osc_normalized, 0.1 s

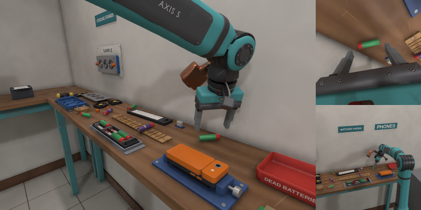R 722 89 60, 13 28 -95, -91 41 0, 80. Camera 343 -256 271, 48 83 -28, 86 -51 -4

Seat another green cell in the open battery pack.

[0.007, 0.013, -0.062, -0.001, 0.000, 0.014, -0.45]
